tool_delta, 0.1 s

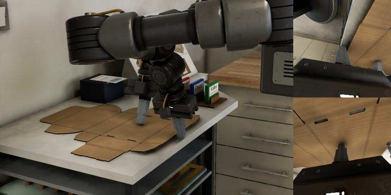R -28 475 1400, -19 94 -29, 86 2 -51, 0. L 83 472 1273, 18 93 31, -86 0 51, 0. Camera 1403, -1 28 96, 100 3 0

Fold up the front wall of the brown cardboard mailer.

R505504514498501500500 L501502504500500500501
